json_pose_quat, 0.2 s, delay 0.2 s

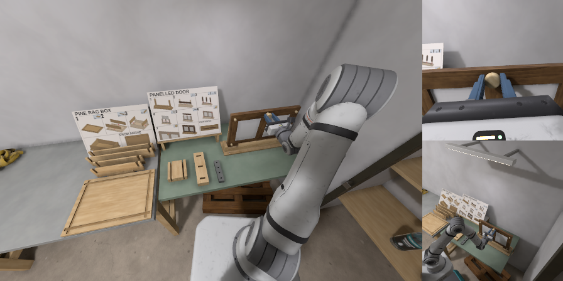R 647 -130 288, 97 25 0, 25 -97 4, 30. Base. Camera 2 154 766, 68 4 -73, 6 -100 0
{"arm": {"position": [0.647, -0.130, 0.288], "rotation": [0.075, -0.700, -0.102, -0.702], "gripper": 0.030}, "base": [0.000, 0.000, 0.000]}

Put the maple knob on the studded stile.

{"arm": {"position": [0.649, -0.129, 0.288], "rotation": [0.379, -0.672, 0.220, -0.597], "gripper": 0.000}}
